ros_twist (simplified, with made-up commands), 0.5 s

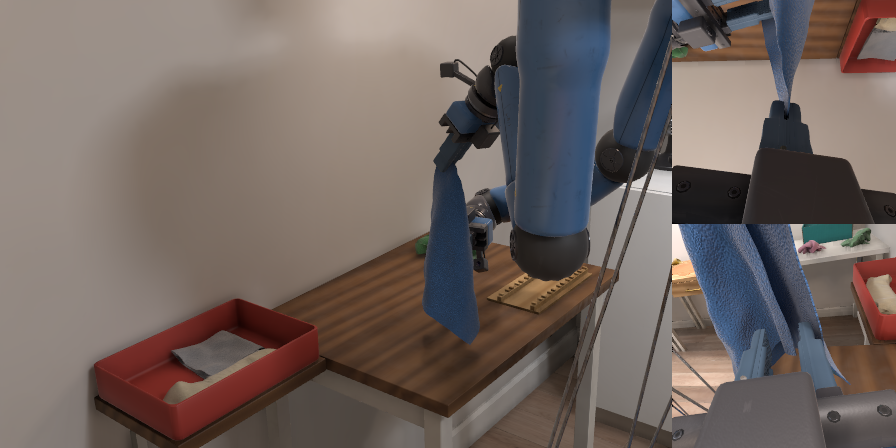R 419 -15 173, -21 97 -9, 98 21 0, 27. L 396 14 355, 61 -1 -79, 16 98 10, 2. Base. Camera -375 1067 702, 66 -67 -33, -72 -69 -5

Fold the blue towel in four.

right_twist: {linear: {x: -0.005, y: 0.026, z: -0.003}, angular: {x: 0.00, y: 0.00, z: 0.00}}
right_gripper: {position: 0.027}
left_twist: {linear: {x: 0.000, y: 0.000, z: 0.000}, angular: {x: 0.00, y: 0.00, z: 0.00}}
left_gripper: {position: 0.003}
cmd_vel: {linear: {x: 0.000, y: 0.000}, angular: {z: 0.000}}
